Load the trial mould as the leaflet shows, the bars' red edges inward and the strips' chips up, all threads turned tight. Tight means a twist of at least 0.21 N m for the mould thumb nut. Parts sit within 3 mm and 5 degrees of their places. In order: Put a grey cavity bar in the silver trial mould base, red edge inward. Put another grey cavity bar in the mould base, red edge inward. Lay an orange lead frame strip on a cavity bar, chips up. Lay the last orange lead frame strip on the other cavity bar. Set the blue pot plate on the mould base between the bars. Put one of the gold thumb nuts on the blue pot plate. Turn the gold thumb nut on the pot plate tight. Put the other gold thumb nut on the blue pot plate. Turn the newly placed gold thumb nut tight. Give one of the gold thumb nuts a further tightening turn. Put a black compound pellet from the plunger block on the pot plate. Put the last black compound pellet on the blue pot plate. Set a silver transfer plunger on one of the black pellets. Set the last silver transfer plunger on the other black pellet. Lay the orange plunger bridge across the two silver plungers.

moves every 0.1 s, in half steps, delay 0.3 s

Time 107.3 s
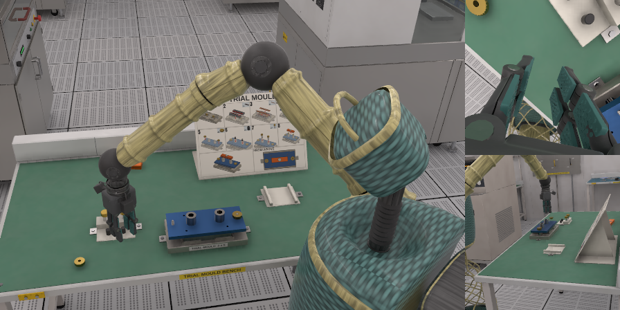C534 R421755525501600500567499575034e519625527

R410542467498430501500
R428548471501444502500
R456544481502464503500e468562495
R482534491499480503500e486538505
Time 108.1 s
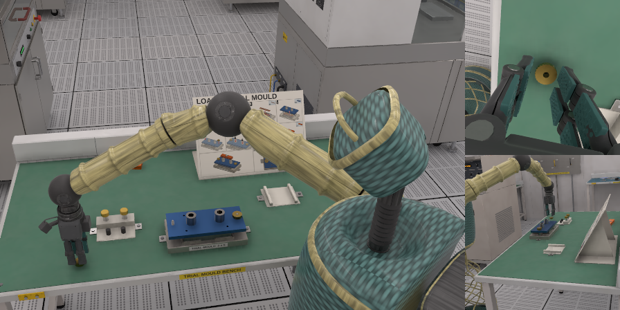C534 R391770515501600500488501599034e498659529

R501510504500500500512
R497518507
R498522504
R498520501
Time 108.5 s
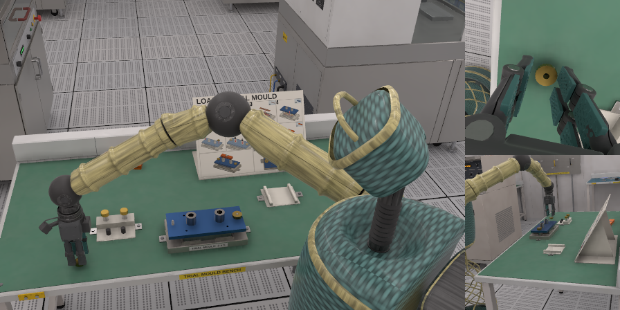C534 R391770515500600500488500599034e498659529

R500518500
R500514500
R502510499
hold
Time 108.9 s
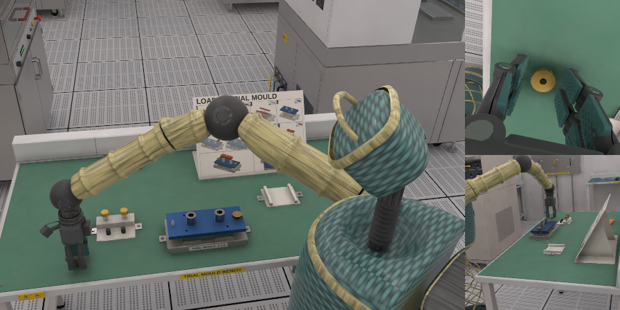C534 R391774515500600499488501599046e497662529

hold
hold
R500500500500500500460
R500500500500500500460
R500498500500500500460
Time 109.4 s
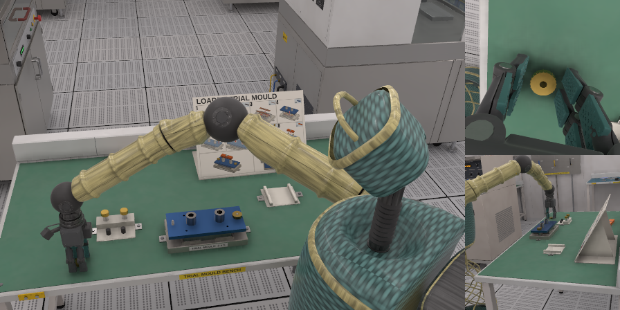C534 R391776515500600500488500599046e496663529

hold
R500492500
R500482500
R503466501501494502500
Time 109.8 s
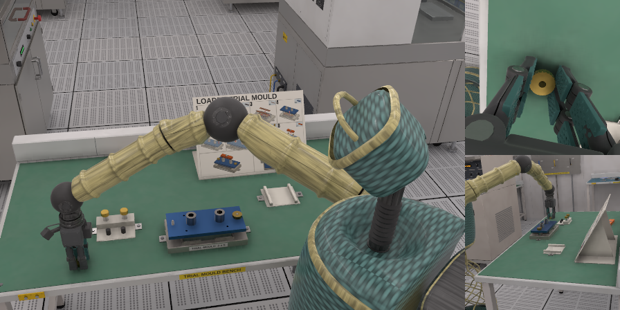C534 R391776515500600500488500599027e496663529

R504448502501482502500
R513428505500466500500e526464521
R529416512499450498500e541456535
R549416523500438500500e555448550
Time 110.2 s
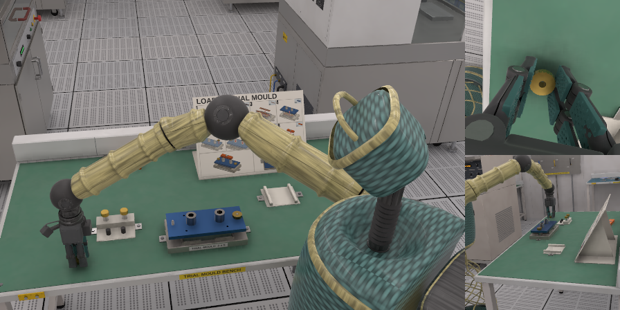C534 R391773515500600500486500599026e497660529

R567428532500430500500e568450565
R583446538499422498500e577458576
R593466541499418498500e582470582
R597482543499416498500e585484583
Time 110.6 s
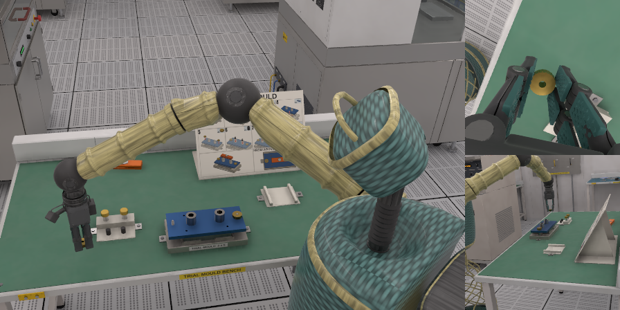C534 R397756518500600500454499589026e506650536

R598490545500414500500e585494583
R599496544500414500500e588500581
R599498544499416498500e589506578
R598500542499420498500e590510572
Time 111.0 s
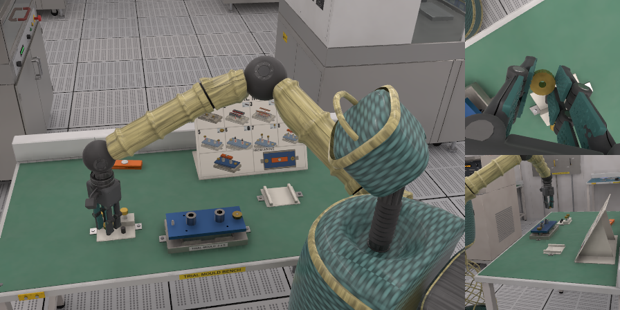C534 R416748526500600500412499547026e524643552

R599504544499424498500e591512567
R596512542499430498500e587518562
R586522538500440500500e577522554
R566532530502456499500e556524540
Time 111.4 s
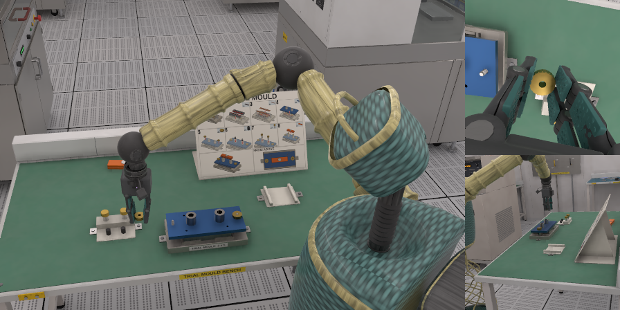C534 R437747535499600500401499487026e543643569

R540536516501472497500
R516528506501486497500
R503512501
hold
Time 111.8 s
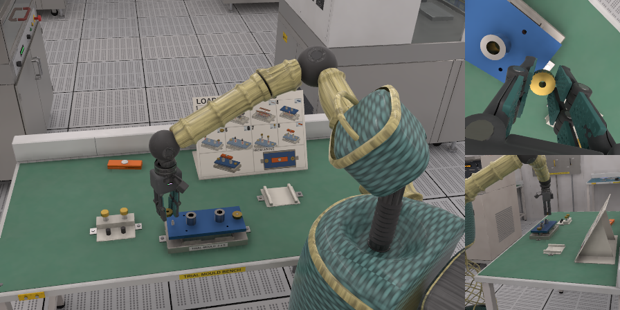C534 R455751544499600500416499445026e560647580

R500500500500500500500
R500500500
hold
R498502501
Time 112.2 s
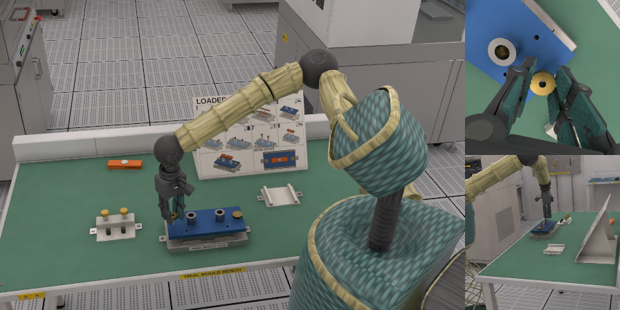C534 R458755544500600500420501440026e561649581

R496510505
R497512507
R498508504501500502500
R500504500
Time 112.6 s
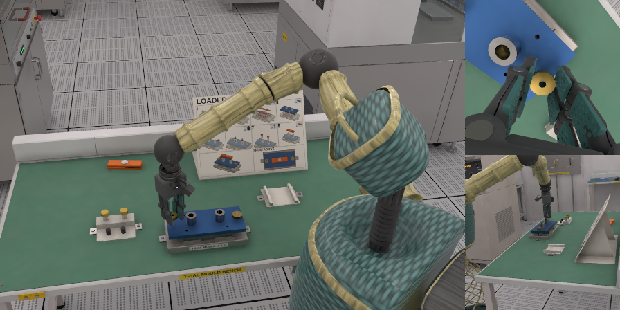C534 R457755545500600500420501440026e561649581

R502508499
R502512499
R499516498
R499514498
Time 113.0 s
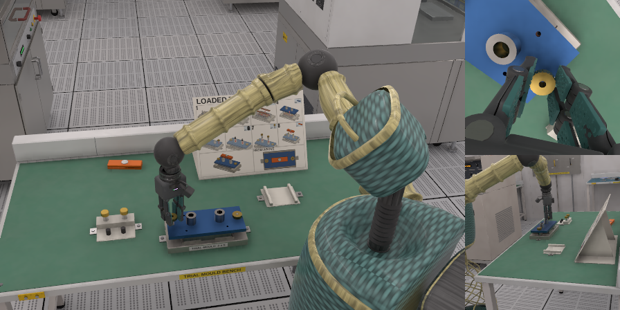C534 R457757545500600501420500440026e560650581

R499512498
R500506500
hold
hold
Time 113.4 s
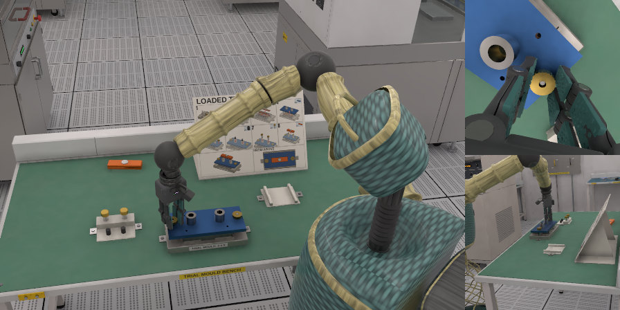C534 R457760545500600501420501440026e559651582

R500506500500544500500e494494494
R500506500500588500500
R499506498500606500500e488470479
R497506499500608500500
R498506501500610500500e484464472
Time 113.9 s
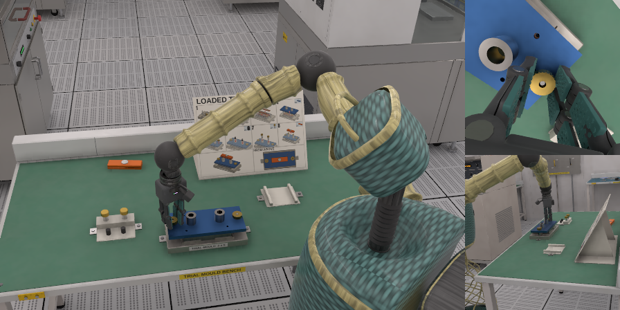C534 R457761545500600501413500450026e559651581

R498506501500612500500
R497506499500612500500e481460465
R497506499500614500500
R497506499500614500500e475458456
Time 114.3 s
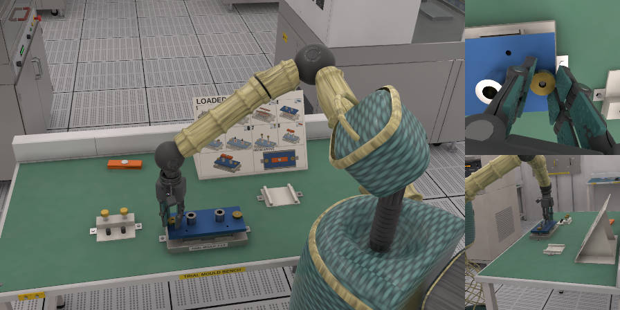C534 R457761545500600501404500526026e556643576

R497506499500614500500
R497506499500614500500e471456447
R497504499500614500500
R497504499500614500500e468456437
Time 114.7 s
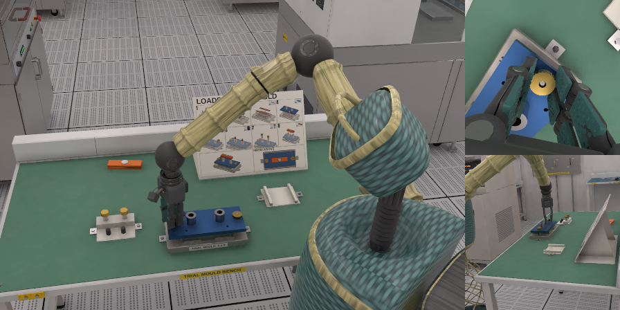C534 R457761545500600500455499589026e553634568

R497504499499614498500
R497504499500612500500
R497504499502612499500e460464426
R497504499502614499500
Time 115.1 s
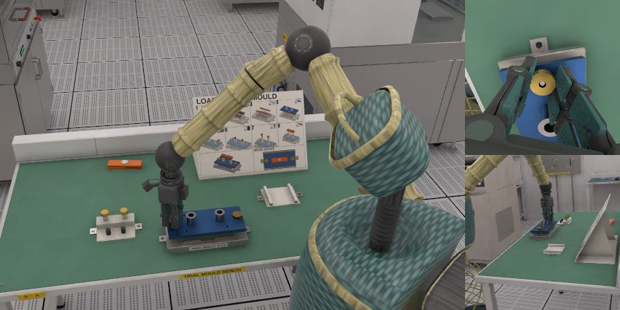C534 R457761545499600500536500593026e547624556

R497504499500614500500
R497504499500614500500e458476420
R497504499502614499500
R496504501502612499500e458486420
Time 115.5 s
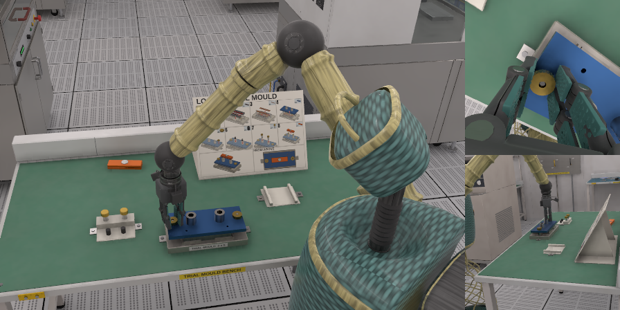C534 R457761545500600500593500537026e539616541

R496504501500610500500
R496504501500576500500
R496504501503532501500
hold
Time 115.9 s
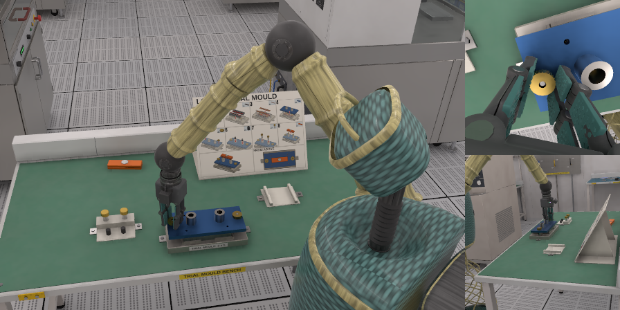C534 R458761545500600500590500456026e531611524

R496504501500502500500
hold
hold
R496504501501500502510
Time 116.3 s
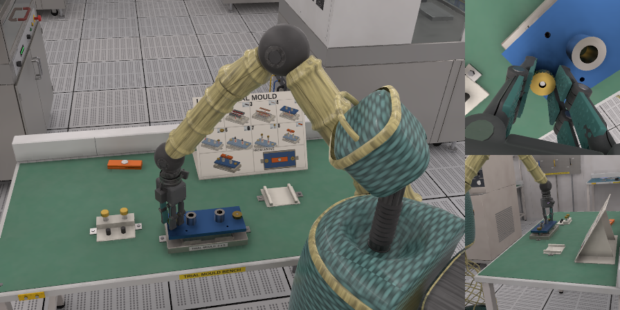C534 R458761545500600501570500429026e528610517

R496504501501500502507
hold
hold
R502498499500498500500
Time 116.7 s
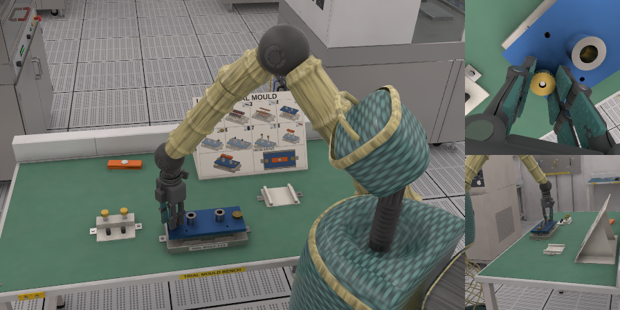C534 R457761545500600501570501429031e527610517

R502498499500462500500
R500500500500418500500e530508562
R501502502500394500500
R501500502500390500500
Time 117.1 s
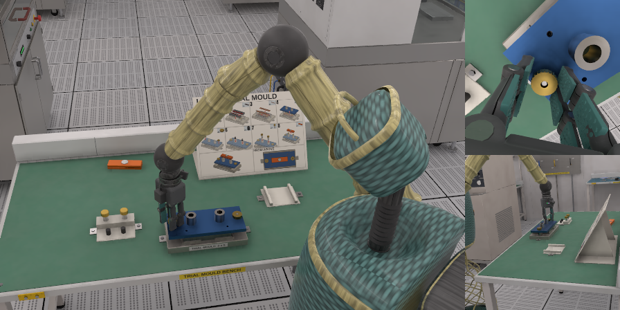C534 R457761545500600501573501431033e527610517

R502498499500390500500e538522581
R499498498500390500500
R500500500499388498500
R500502500499388498500e535538577
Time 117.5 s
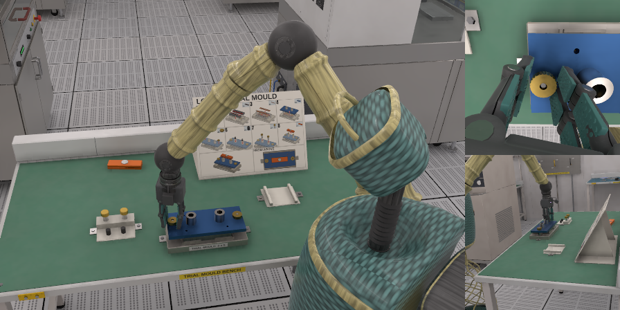C534 R457761545500600501600500501033e534613531

R500500500500388500500
R502500499500390500500e536544572
R502500499500390500500
R500500500498390501500
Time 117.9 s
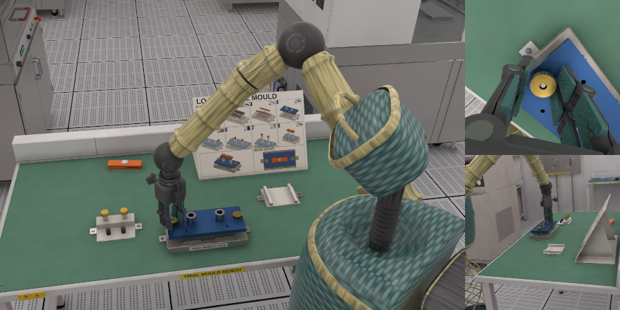C534 R457761545500600500566499575033e542619547

R499500498498388501500e527548559
R501502497500388500500
R500502500500388500500e522548548
R500500500500388500500
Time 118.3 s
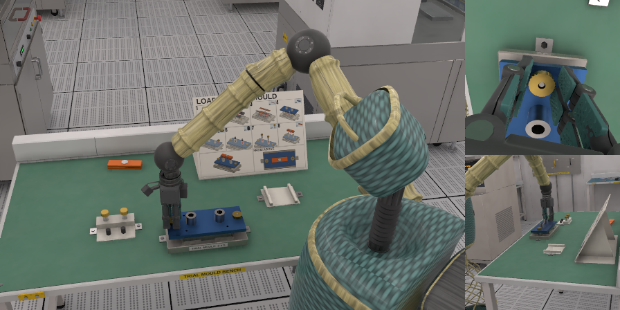C534 R457761546500600500489500599033e549628561

R500500500500390500500e521546542
R502500499500390500500
R500502500500390500500e515544533
R500500500500392500500
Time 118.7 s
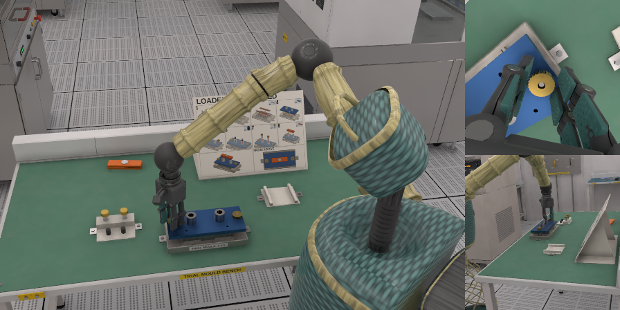C534 R457761546500600501419500559033e554639572

R499500498498392501500e513538527
R501500497498394501500
R500500500500422500500e510528518
R500500500500464500500
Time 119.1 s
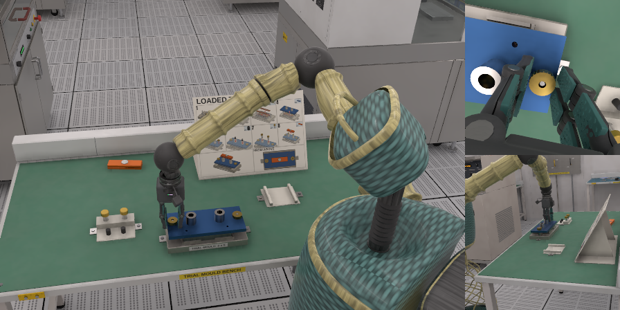C534 R457761546500600501402500482033e557648579

hold
hold
R501500497500500500466
hold
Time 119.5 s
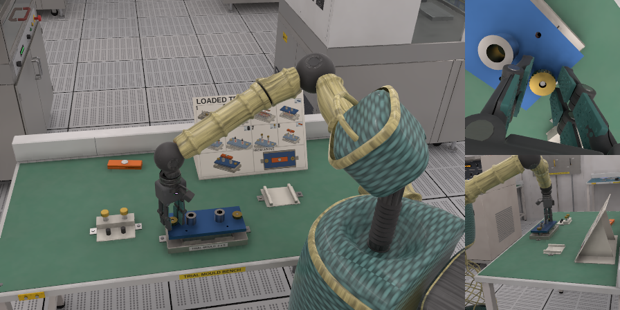C534 R457761546500600500420500440033e559653583

R500500500
hold
R500500500500510500500
R500500500500548500500
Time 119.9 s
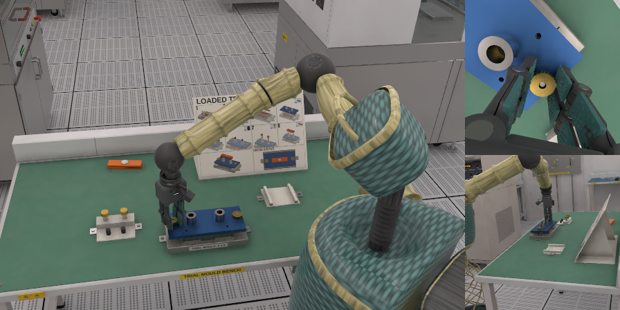C534 R457761545500600500420500440027e560653583

R499500498500588500500e490472482
R499500498502604499500
R499500498500608500500e488464475
R499500498500608500500
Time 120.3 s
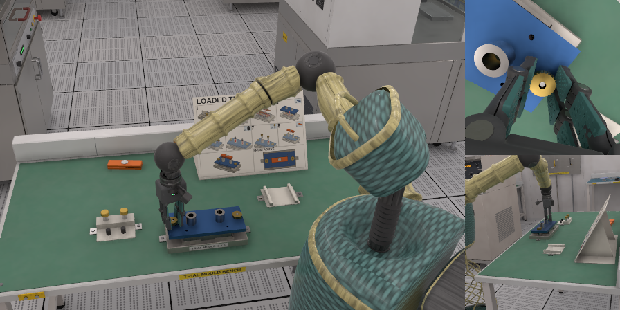C534 R457761545500600500408500460026e559651581

R498498501502610499500e484460470
R498498501502612499500
R497498499500612500500e482456462
R497498499500612500500
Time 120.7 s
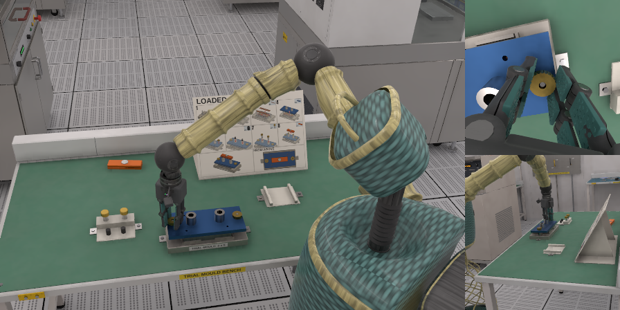C534 R457761545500600500408500539026e556644576

R497498499500612500500e476456454
R497498499502612499500
R497498499499612498500e472454444
R497498499500612500500e473456441
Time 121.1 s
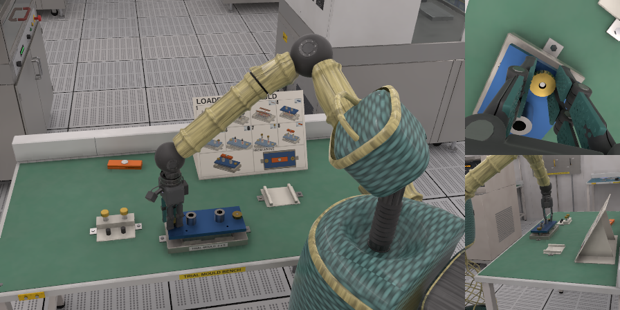C534 R457761545499600500457499590026e552634568

R497498499500612500500
R497498499500612500500
R497498499502612499500e465460427
R497498499502612499500
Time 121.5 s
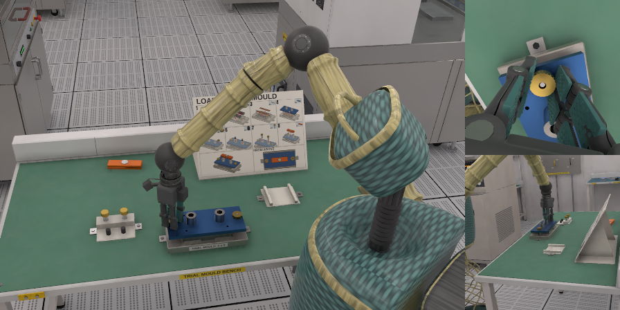C534 R457762545500600500547500588026e547625557

R497498499500612500500
R497498499500612500500e461472420
R497498499502610499500
R496498501502610499500e462482419
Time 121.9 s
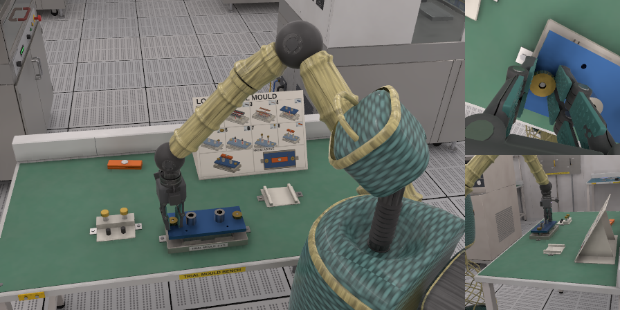C534 R458762545500600500597500524026e539617542

R496498501502606499500
R496498501502570499500
R496498501502528499500
hold
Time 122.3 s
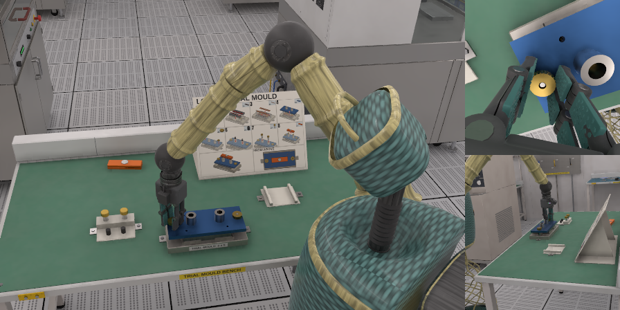C534 R458762545500600500584500445026e531612525

hold
R496498501500498500510
R496498501500498500508
hold
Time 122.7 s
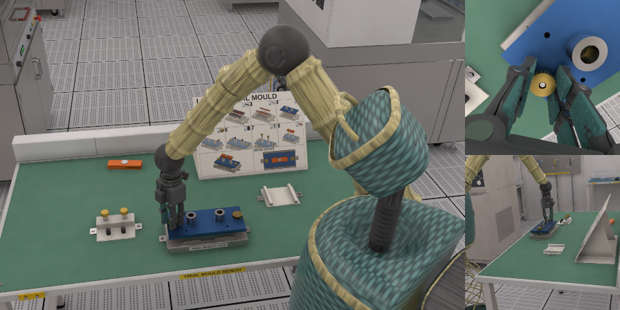C534 R458762545500600501569500428026e528611518

hold
R502500499500478500500
R502500499500436500500e525504551
R502500499500402500500
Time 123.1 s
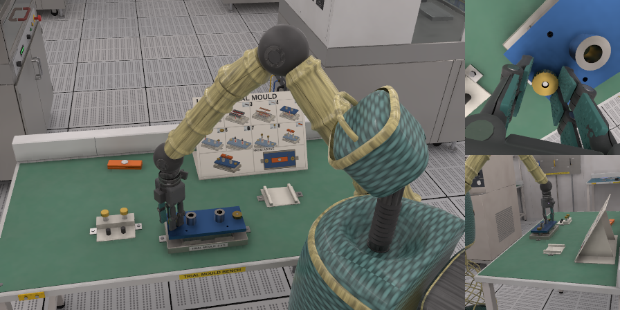C534 R457761546500600501570500428034e528611518

R501500502500390500500
R502500499500388500500e540522581
R499498498500388500500
R500500500500388500500
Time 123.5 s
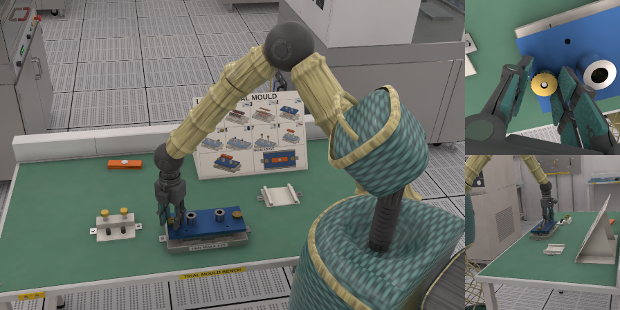C534 R457761546500600501596500473034e532612527

R500500500500390500500e535536577
R499500498499390498500
R500500500499388498500
R502502499500388500500e533546567
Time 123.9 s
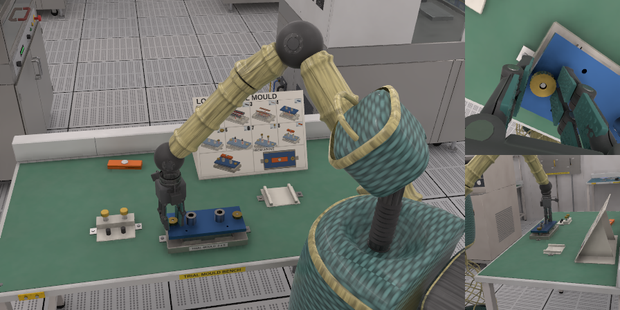C534 R457761546500600501585500553034e540617543

R502500499498390501500
R502500499498390501500
R500500500500388500500e525546551
R499500498500388500500
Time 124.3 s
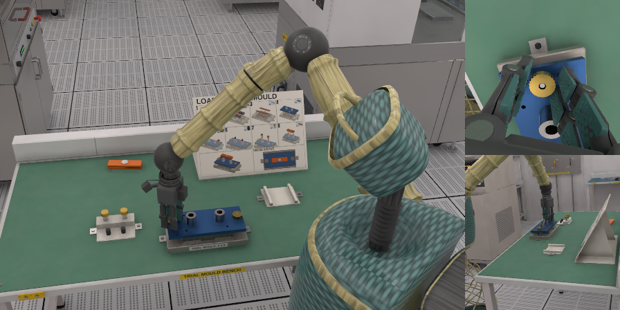C534 R457761545500600501518499598034e547626558

R500500500500388500500e520548544
R502500499500390500500
R502500499500390500500e517544537
R499500498500388500500
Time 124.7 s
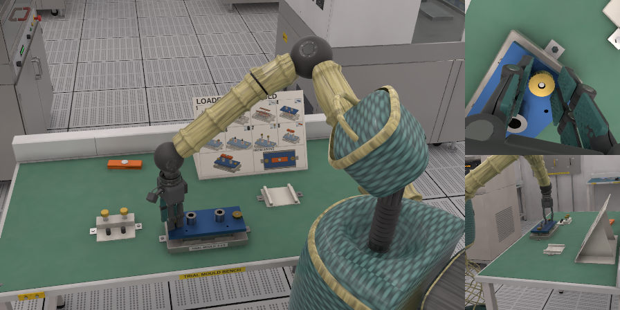C534 R457761546500600501439500579034e553636570

R500502500500390500500e516542530
R500500500498394501500
R500500500498394501500e511538524
R499500498500406500500
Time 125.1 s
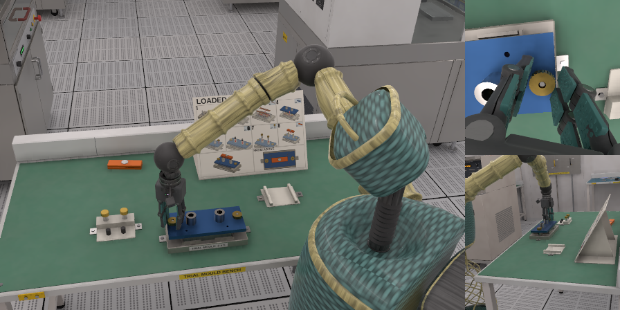C534 R457761545500600501400500509034e557645577

R501500497500446500500
R499500498
hold
R500500500
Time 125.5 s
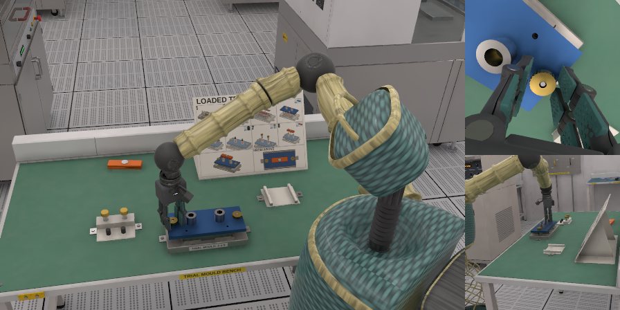C534 R457761546500600501418500442034e559653582

R500500500500500500466
hold
hold
hold
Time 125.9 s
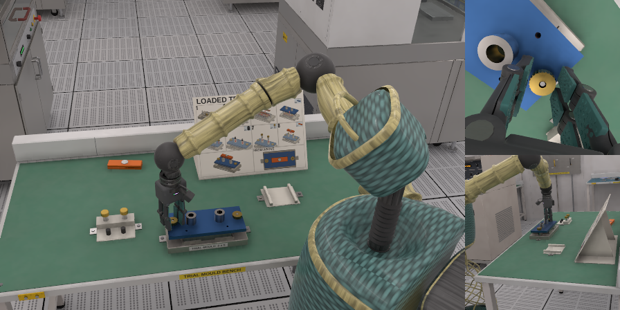C534 R457761546500600500420500440034e559653583

R499500498500514500500e500500500
R499500498500552500500
R499500498500588500500e492474484
R499500498502604499500
